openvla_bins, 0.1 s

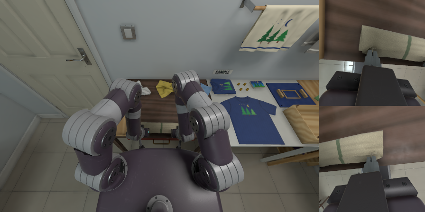R 109 181 841, -11 17 98, 99 6 10, 2. L -97 174 845, 13 16 98, 99 -4 -13, 2. Base. Head 0 57. Camera 1616, 0 -54 -84

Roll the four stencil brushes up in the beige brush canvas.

128 124 126 125 129 128 0 129 125 125 127 128 128 15 128 128 128 128 128
